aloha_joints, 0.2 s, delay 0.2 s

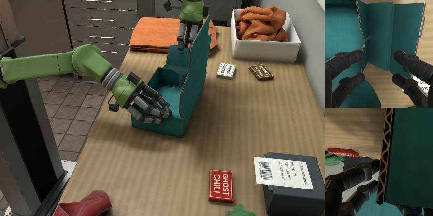R joints -27 -37 42 88 -30 -52 -33, 525 -108 68, 87 -10 -48, 4 99 -14, 4, tips 18 -3 143, 18 17 144, -18 3 147, -18 -6 149. L joints 0 -4 70 46 64 -144 -33, 534 168 133, 0 -11 -99, 4 99 -11, 38, tips 19 27 147, 18 -27 146, -18 -27 147, -18 27 147. Torso joints 824. Base. Camera 709 -727 613, -22 75 -63, 96 28 0
[0.001, -0.071, 1.216, 0.795, 1.117, -2.512, -0.575, 0.30, 0.019, 0.027, 0.147, 0.018, -0.027, 0.146, -0.018, -0.027, 0.147, -0.018, 0.027, 0.147, -0.474, -0.652, 0.733, 1.529, -0.532, -0.908, -0.574, 0.03, 0.018, -0.003, 0.143, 0.018, 0.017, 0.144, -0.018, 0.003, 0.147, -0.018, -0.006, 0.149, 0.824, 0.000, 0.000, 0.000]

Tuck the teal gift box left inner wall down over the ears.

[0.339, 0.225, 1.030, 0.470, 1.491, -2.526, -0.829, 0.30, 0.019, 0.027, 0.147, 0.018, -0.027, 0.147, -0.018, -0.027, 0.147, -0.018, 0.027, 0.147, -0.471, -0.646, 0.728, 1.513, -0.523, -0.908, -0.577, 0.00, 0.018, 0.010, 0.136, 0.019, -0.002, 0.136, -0.018, -0.028, 0.127, -0.018, 0.029, 0.127, 0.823, 0.000, 0.000, 0.000]
